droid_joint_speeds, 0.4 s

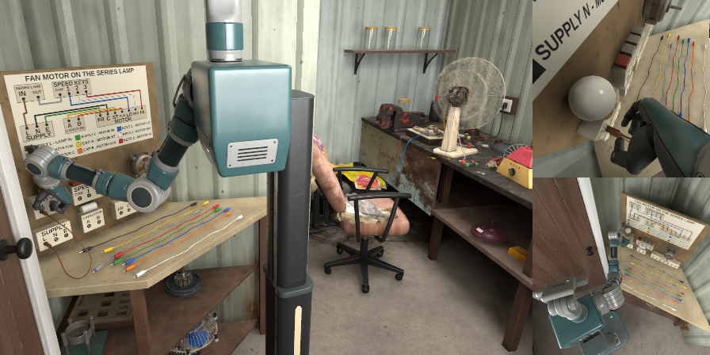R joints 27 12 26 78 -24 -93 125, 545 -488 987, 57 -13 -81, -72 -55 -43, 10, tips 17 29 106, 17 65 108, 7 43 73, -10 41 63, -21 39 57. Torso joints 899. Base. Camera 248 788 1520, -32 -88 -35, -94 34 0

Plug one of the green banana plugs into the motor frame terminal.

[-0.46, -0.03, 0.06, 0.78, 0.06, -0.51, 0.06, 0.90, 0.000, 0.000, 0.000, 0.000, 0.000, 0.000, 0.000, 0.000, 0.002, 0.001, -0.003, 0.003, -0.001, 0.000, 0.003, -0.001, -0.001, 0.001, 0.000]
